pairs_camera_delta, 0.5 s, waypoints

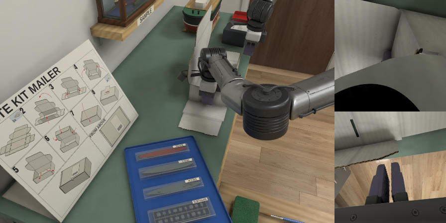R 341 -253 1151, -6 73 68, 33 -63 71, 8. L 147 -42 1002, 0 75 67, 32 -63 71, 3. Base. Camera 1451, 0 -75 -66

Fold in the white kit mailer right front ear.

R: position x=-63 y=+18 z=+21 rotation rx=+0.0 ry=-0.1 rz=+0.0 grip=-8 | L: position x=+0 y=+4 z=+2 rotation rx=-0.1 ry=+0.0 rz=-0.1 grip=+1 | base forward=+0 left=+0 turn_left=+0.0
